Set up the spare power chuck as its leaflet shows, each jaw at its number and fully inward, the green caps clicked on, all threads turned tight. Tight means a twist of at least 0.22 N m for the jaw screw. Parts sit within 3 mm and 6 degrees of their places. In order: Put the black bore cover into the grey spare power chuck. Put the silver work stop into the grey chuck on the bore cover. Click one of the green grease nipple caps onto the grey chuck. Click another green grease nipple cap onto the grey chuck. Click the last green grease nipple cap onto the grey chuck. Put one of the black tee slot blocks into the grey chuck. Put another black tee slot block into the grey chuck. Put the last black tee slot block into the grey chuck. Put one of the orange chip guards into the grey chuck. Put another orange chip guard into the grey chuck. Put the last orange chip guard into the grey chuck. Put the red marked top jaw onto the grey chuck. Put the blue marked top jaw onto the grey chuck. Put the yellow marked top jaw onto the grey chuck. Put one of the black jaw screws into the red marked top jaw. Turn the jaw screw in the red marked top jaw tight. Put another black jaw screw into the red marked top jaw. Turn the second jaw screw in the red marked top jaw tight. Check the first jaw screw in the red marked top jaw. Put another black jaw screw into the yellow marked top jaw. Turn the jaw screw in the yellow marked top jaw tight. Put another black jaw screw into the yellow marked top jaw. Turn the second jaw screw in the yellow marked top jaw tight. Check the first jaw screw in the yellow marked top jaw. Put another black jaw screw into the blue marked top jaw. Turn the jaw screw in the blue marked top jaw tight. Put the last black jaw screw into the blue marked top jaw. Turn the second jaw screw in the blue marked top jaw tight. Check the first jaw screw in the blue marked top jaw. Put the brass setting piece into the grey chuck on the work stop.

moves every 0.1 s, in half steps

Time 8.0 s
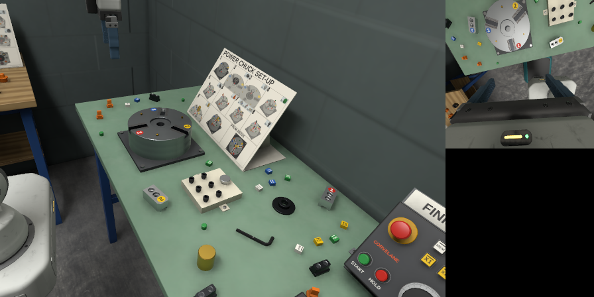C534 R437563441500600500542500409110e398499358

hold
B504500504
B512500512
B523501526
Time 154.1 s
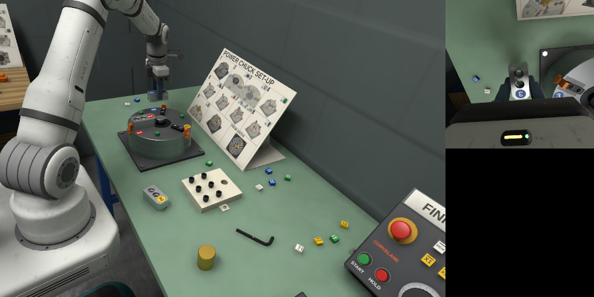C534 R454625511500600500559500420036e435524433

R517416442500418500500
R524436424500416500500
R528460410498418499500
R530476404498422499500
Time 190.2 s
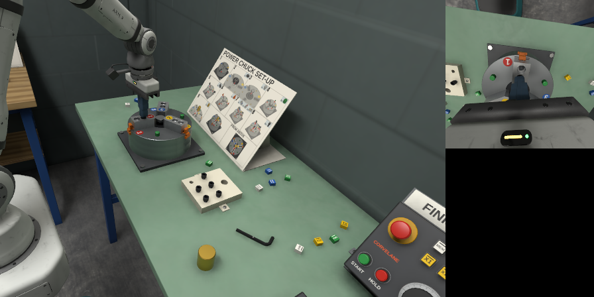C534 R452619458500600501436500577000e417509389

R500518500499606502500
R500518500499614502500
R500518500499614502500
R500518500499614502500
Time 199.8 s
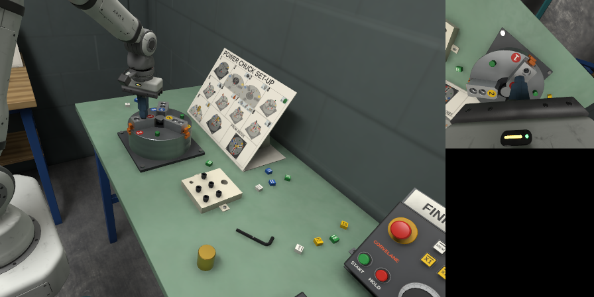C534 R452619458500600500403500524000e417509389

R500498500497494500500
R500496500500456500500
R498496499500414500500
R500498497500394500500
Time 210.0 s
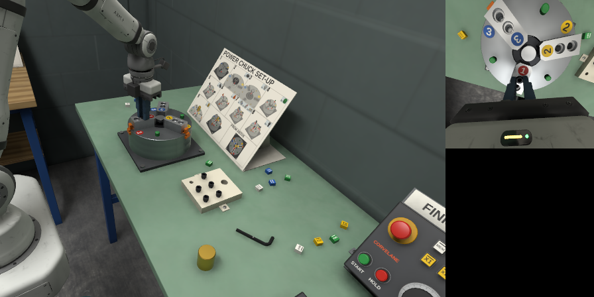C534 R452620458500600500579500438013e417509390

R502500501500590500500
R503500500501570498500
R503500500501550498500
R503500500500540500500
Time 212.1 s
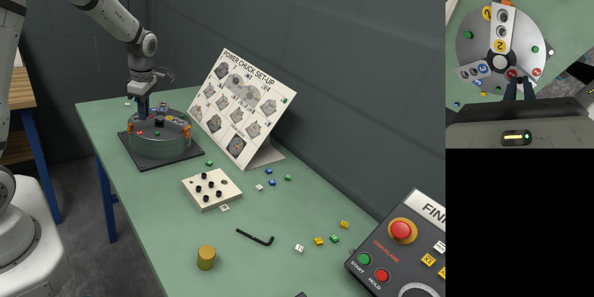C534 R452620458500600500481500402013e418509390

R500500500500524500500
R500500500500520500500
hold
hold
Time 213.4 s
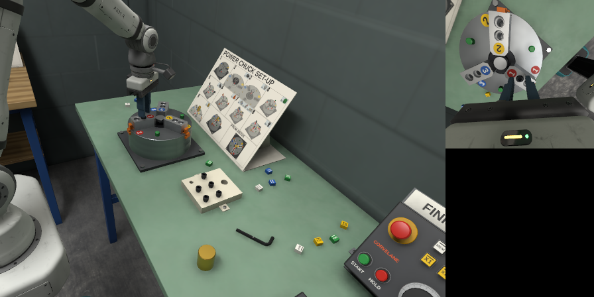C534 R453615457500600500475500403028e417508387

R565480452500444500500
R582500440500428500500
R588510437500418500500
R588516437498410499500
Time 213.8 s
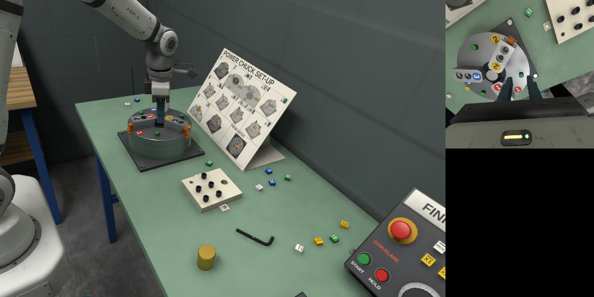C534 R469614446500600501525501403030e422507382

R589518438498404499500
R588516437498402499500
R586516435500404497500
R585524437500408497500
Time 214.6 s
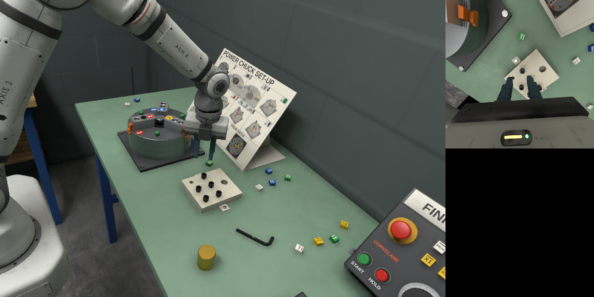C534 R502629422500600500600500495030e441514380

R507550495500482500500
R500526500501494498500
hold
hold
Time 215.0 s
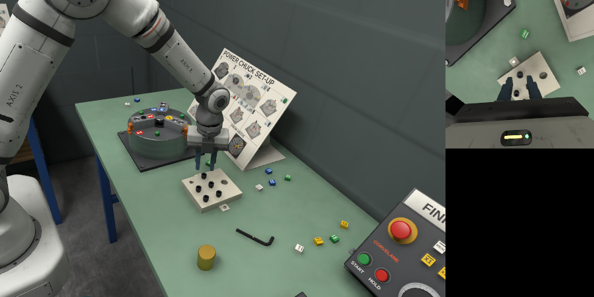C534 R503636421500600500600500504030e445516382

R500498500500500500500
hold
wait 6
R500516500
R500530500
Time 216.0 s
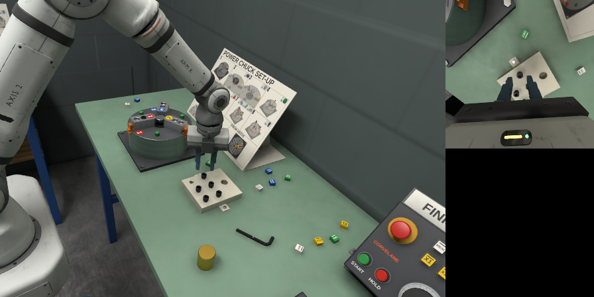C534 R503637421500600500600500504030e445517382

R500534500
R500526500
R498514499
hold
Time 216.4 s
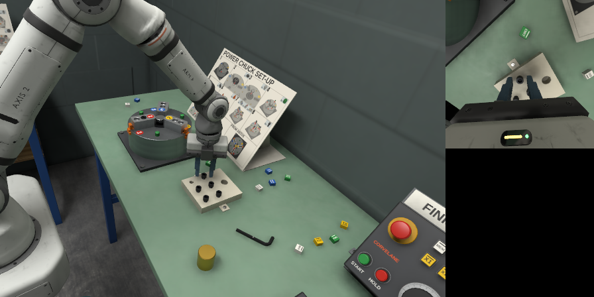C534 R503642421500600500600500504030e448519384

hold
hold
R500500500500500500470
hold
hold
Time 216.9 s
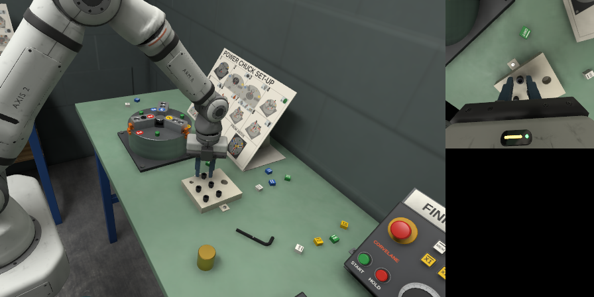C534 R503642421500600500600500504023e448519384

hold
hold
hold
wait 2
R500474500500498500500
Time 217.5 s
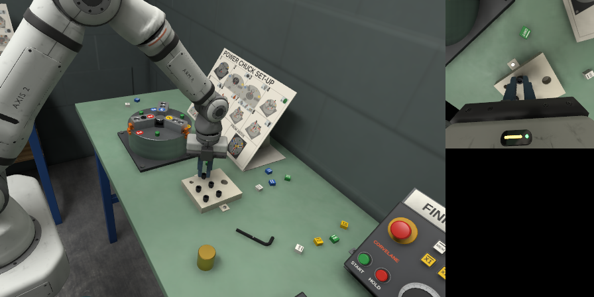C534 R503642421500600500600500504013e448519384

R499444502500492500500
R491416505500470500500
R480404510500448500500
R460406522498428499500
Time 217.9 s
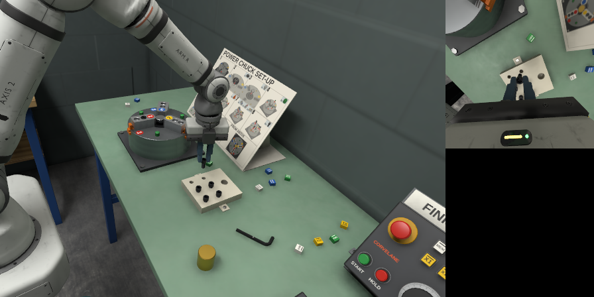C534 R501626422500600500597500525013e439513380

R442418536498414499500
R426440546499406502500
R421458550499402502500
R418470550500400500500
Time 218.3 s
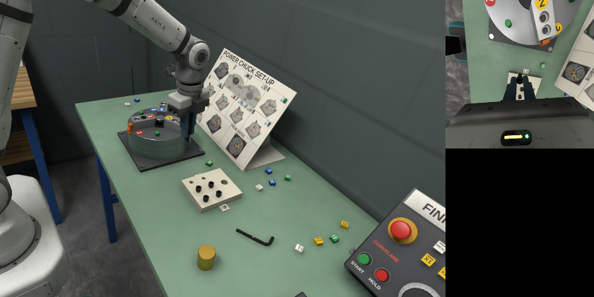C534 R486613431500600500558500581013e427507377

R415476550500400500500
R415478550499400502500
R416476551500402503500
R412476553502404501500
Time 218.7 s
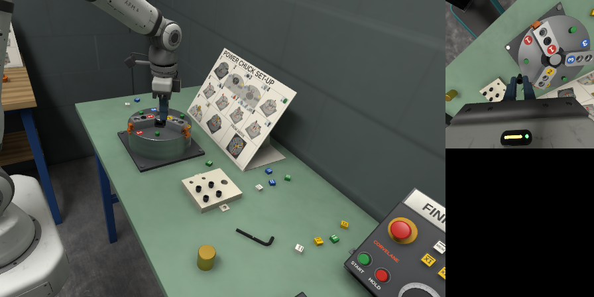C534 R468607443500600499487501599013e418505378

R410476557502406501500
R412490553500418500500
R425508548500434500500
R452528529500454503500
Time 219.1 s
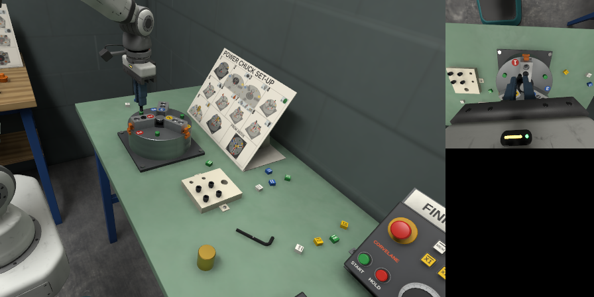C534 R450605454501600500432501573013e412505380

R481536511500474503500
R499526502
R500508500500498500500
hold
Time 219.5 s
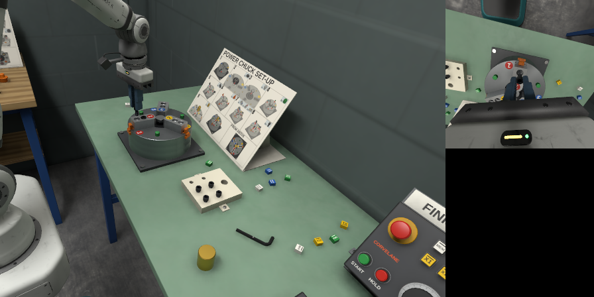C534 R447610455500600500423500564013e413506383

hold
hold
R501500498
hold
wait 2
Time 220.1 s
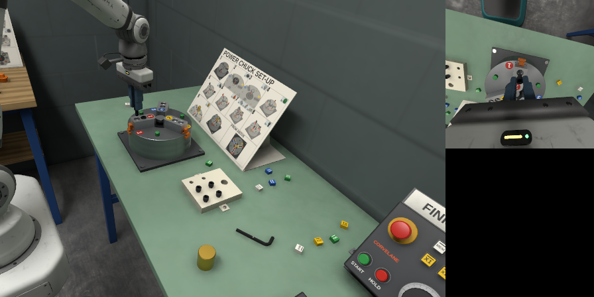C534 R447610455500600500423500564013e413506383

R500516500
R500530500
R500524500
R500506500501500498500
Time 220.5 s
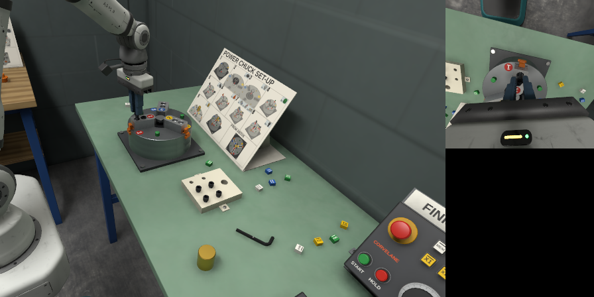C534 R447615455500600500424500564013e414506385

hold
hold
R500500500
R500504500
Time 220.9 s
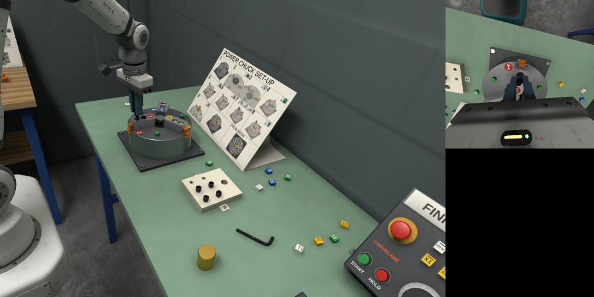C534 R447615455500600500423500564013e414506384

R500508500
R500510500
R500510500
R500508500
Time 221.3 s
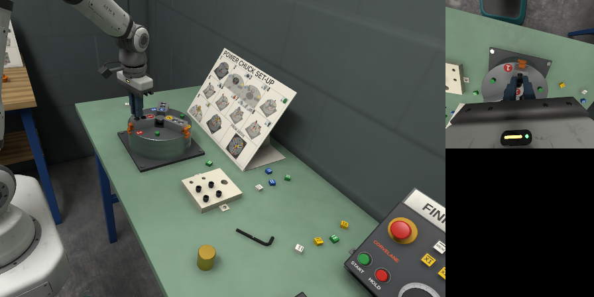C534 R447617455500600500424500564013e414507385

R500508500
R498510499
R498510499
R500508500
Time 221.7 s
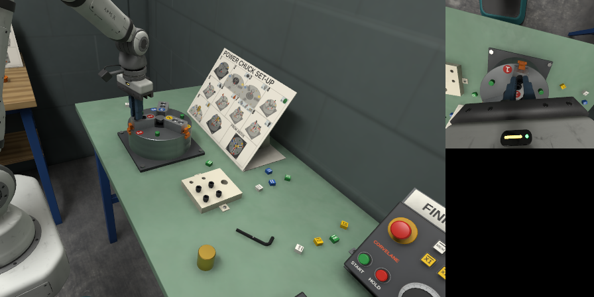C534 R447619455500600500424500564013e415507386

R502508501
R500500500
hold
hold
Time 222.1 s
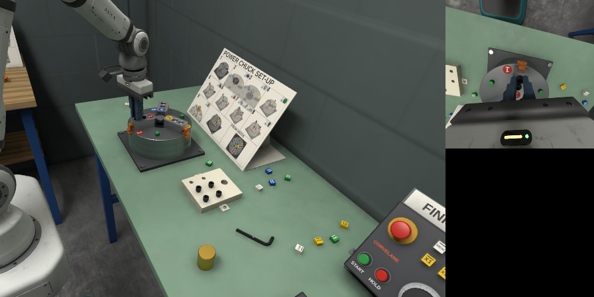C534 R447619455500600500423500564013e415507386

hold
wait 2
R501500498500550500500
R501500498500598500500
R501502498502616501500
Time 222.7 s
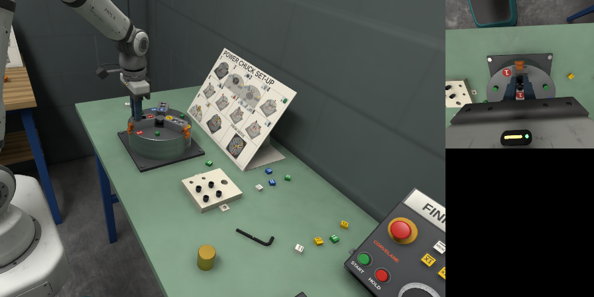C534 R447619455501600500451500587013e415507386

R501502498502618501500
R501502498500620500500
R501502498499620502500
R501502498499618502500
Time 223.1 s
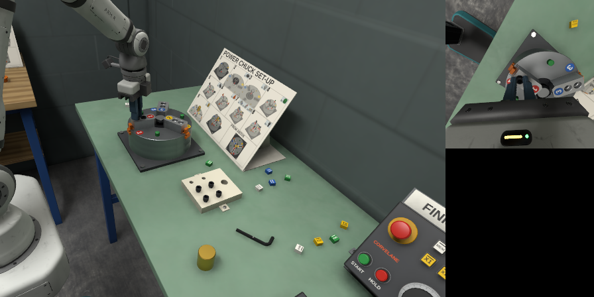C534 R447619455500600500537500593013e415507386

R501502498500618500500
R501502498500618500500
R501502498500618500500
R501500498500618500500
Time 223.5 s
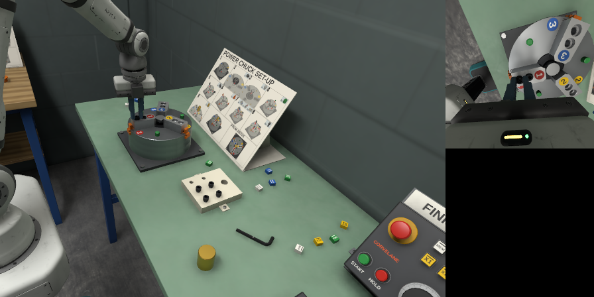C534 R447619455500600500595500530013e415507387

R501500498500620500500
R501500498502620501500
R501500498502618501500
R501500498500618500500
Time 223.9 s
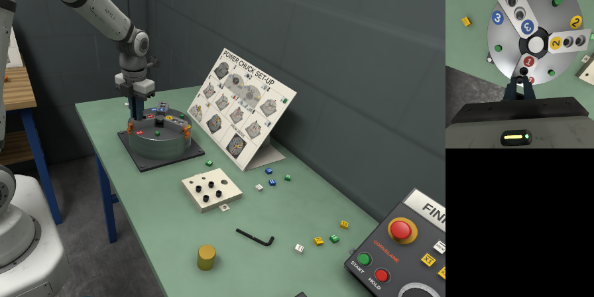C534 R447619455500600500583500444013e415507386

R501500498499618502500
R501500498502618501500
R500500500500618500500
R500500500500620500500
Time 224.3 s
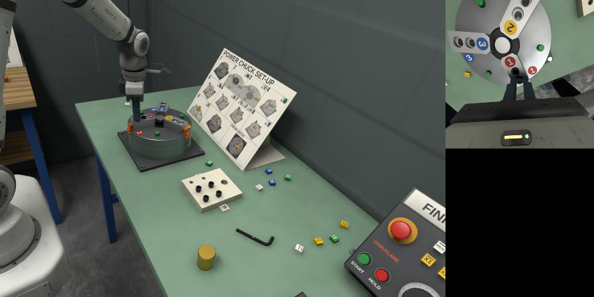C534 R447619455500600500509500400013e415507387

R500500500502620501500
R500500500502618501500
R500500500500618500500
R500500500500618500500
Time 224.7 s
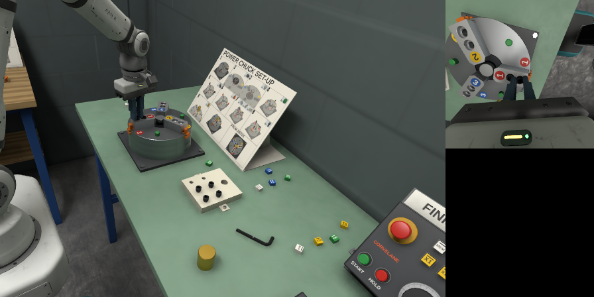C534 R447619455500600500428500431013e415507387

R500500500502618501500
R500500500500618500500
R500500500500610500500
R500500500500570500500
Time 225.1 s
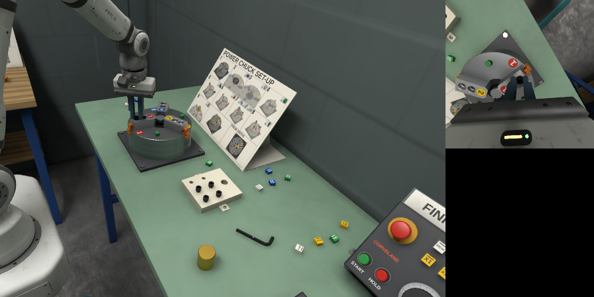C534 R447619455500600500400500510013e415507387

hold
hold
hold
R500500500500500500510
R500500500500500500508
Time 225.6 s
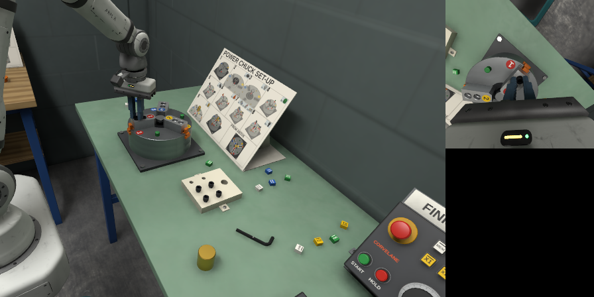C534 R447619455500600500402500521013e415507387

hold
hold
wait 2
R500496500
R501490498
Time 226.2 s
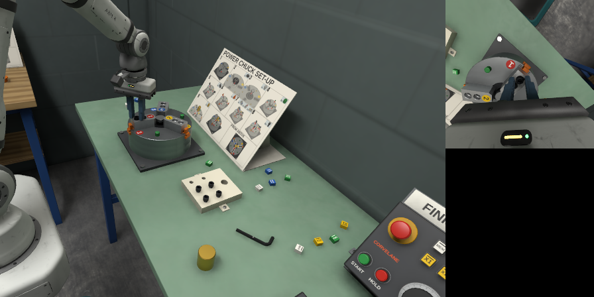C534 R447619455500600500402500521021e415507387

R501490498500474500500
R500494500500426500500
R500498500500394500500
R498500499500382500500
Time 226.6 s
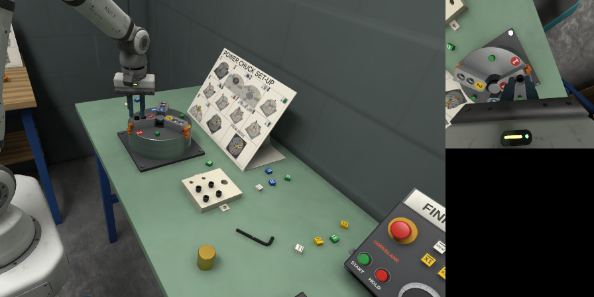C534 R447618455500600500403500474021e415507386

R498500499500380500500
R500500500500380500500
R500500500500382500479
R500500500500382500500
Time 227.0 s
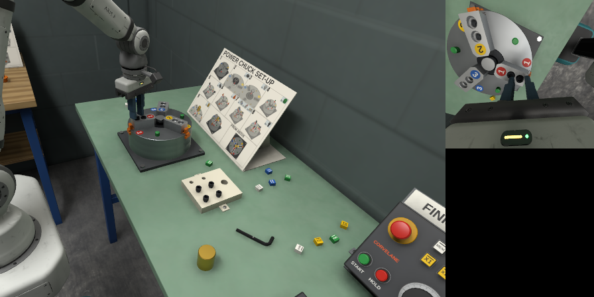C534 R447618455500600500460500408021e415507386

R500500500500380500500
R500500500498380499500
R500500500498380499500
R500500500500380500500
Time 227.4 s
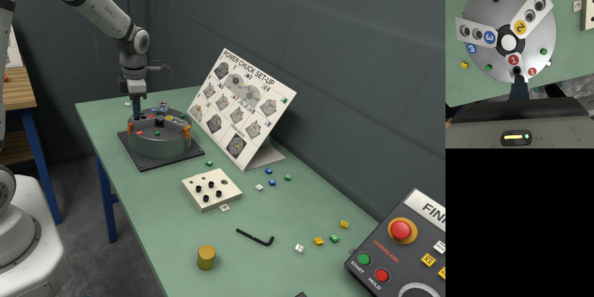C534 R447618455500600500547500412000e415507386

R500500500500382500500
R500500500500382500500
R498500499500380500500
R501500498500380500500
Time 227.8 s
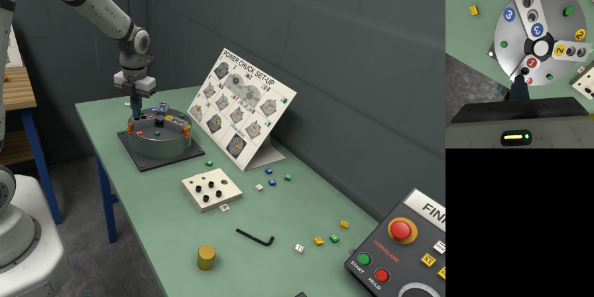C534 R447618455500600500598500481000e415507386

R501498498500382500500
R500498500500382500500
R499500502501380498500
R500500500501380498500
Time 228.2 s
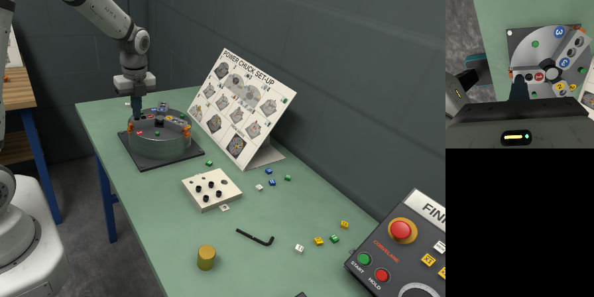C534 R447618455500600500576500565000e415507386

R500500500498380499500
R500500500498380499500
R500500500500382500500
R498498499500382500500
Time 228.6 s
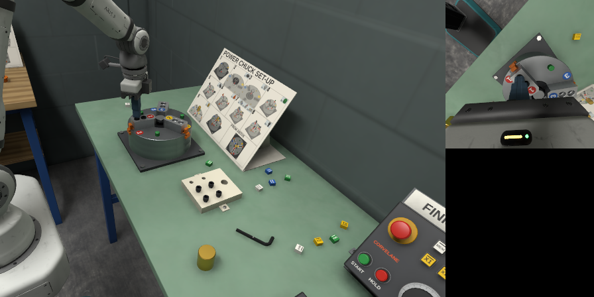C534 R447618455500600500496500600000e415507386

R500498500500380500500
R500500500500380500500
R500506500500408500500
R500514500500456500500
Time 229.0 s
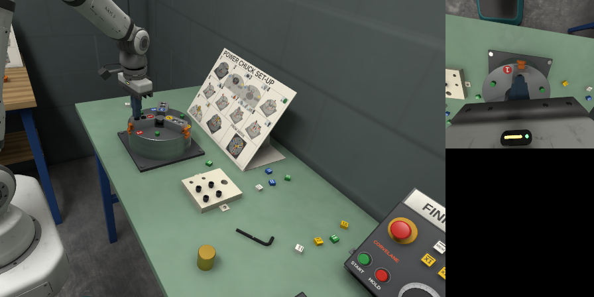C534 R447618455500600500424500566000e415507386

R500516500500514500500
R500516500500568500500
R500516500500600500500
R500516500500612500500
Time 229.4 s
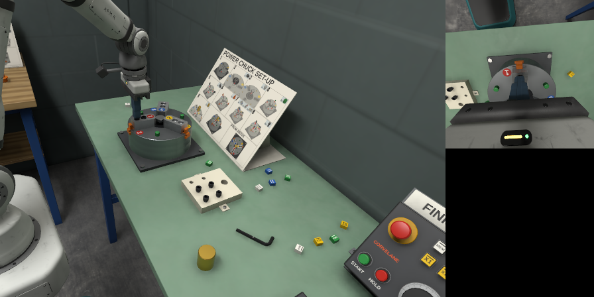C534 R447618455500600500454500589000e415507386

R500516500499614502500
R500516500499614502500
R500516500500614500500
R500516500500614500500
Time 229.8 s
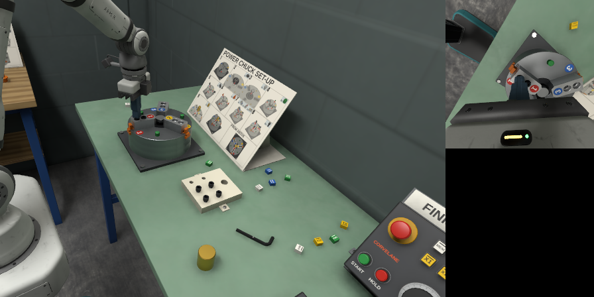C534 R447618455500600500535500594000e415507386

R501516498499614502500
R501516498499614502500
R501516498500614500500
R501516498500614500500
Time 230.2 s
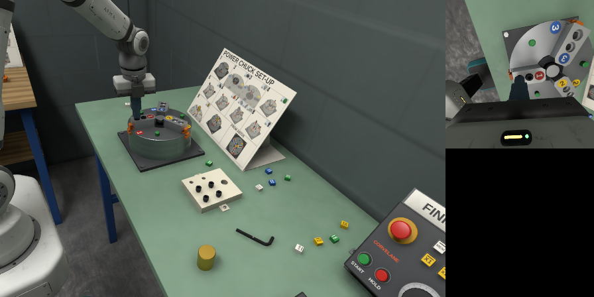C534 R447618455500600500593499537000e415507386

R501516498499614502500
R501516498499614502500
R501516498499614502500
R501516498499612502500
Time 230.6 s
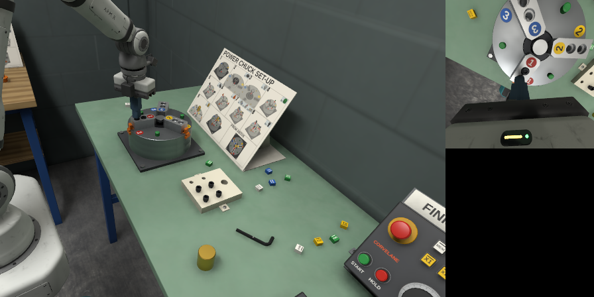C534 R447619455500600500590500456000e415507386

R501516498499612502500
R501516498500614500500
R501516498500614500500
R501516498499614502500
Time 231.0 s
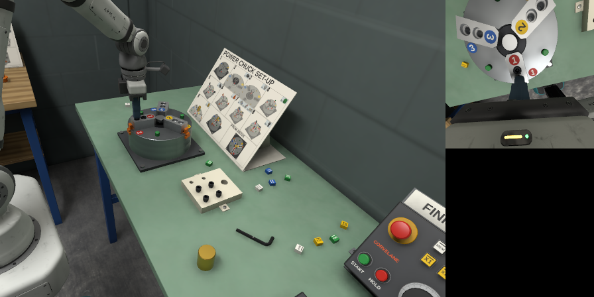C534 R447619455500600501528501404000e415507386

R501516498499614502500
R500516497500614500500
R500516497500614500500
R500516497499614502500
